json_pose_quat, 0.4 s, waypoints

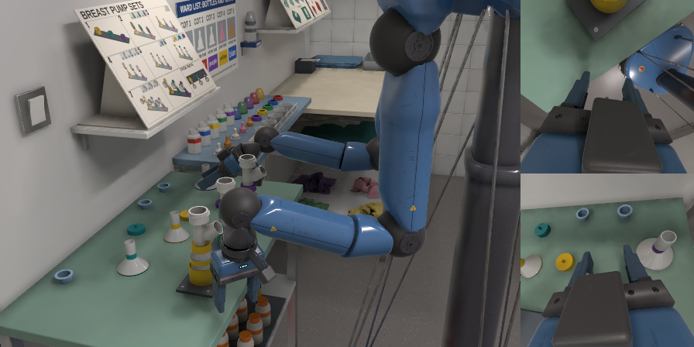R 626 -155 881, 80 19 -56, 21 -98 -2, 58. L 363 317 850, 12 -13 -98, -72 -70 0, 62. Base. Camera 44 1126 1485, 28 -88 -39, -95 -30 -2
{"right": {"position": [0.626, -0.155, 0.881], "rotation": [0.058, -0.880, -0.091, -0.463], "gripper": 0.058}, "left": {"position": [0.363, 0.317, 0.850], "rotation": [0.034, 0.917, -0.388, 0.082], "gripper": 0.062}, "base": [0.000, 0.000, 0.000]}

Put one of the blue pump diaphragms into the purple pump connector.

{"right": {"position": [0.763, -0.180, 0.884], "rotation": [-0.002, -0.913, -0.001, -0.407]}, "left": {"position": [0.363, 0.317, 0.841]}}
